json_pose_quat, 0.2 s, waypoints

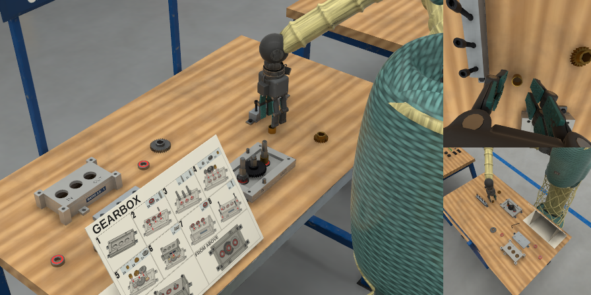R 635 -459 62, 0 0 -100, -92 38 0, 47. Base. Camera -146 1079 1242, 43 -68 -60, -85 -52 -2
{"arm": {"position": [0.635, -0.459, 0.062], "rotation": [0.000, -0.555, 0.832, 0.002], "gripper": 0.047}, "base": [0.000, 0.000, 0.000]}

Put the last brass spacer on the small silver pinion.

{"arm": {"position": [0.635, -0.459, 0.043], "gripper": 0.035}}
